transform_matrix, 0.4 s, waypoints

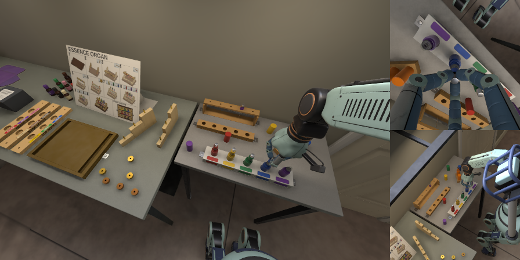R 312 -14 121, -1 0 -100, -6 100 0, 7, tips 0 -11 145, 10 5 145, -11 6 145. Base. Camera 48 222 594, 58 10 -81, 16 -99 0
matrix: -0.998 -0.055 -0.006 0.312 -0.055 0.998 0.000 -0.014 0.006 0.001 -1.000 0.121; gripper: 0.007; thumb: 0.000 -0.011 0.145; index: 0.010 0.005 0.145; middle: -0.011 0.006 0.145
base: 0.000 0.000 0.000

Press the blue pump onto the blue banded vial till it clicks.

matrix: -0.998 -0.055 -0.007 0.311 -0.055 0.998 0.000 -0.014 0.007 0.000 -1.000 0.097; gripper: 0.000; thumb: 0.000 -0.001 0.140; index: -0.005 -0.003 0.136; middle: 0.004 -0.002 0.137
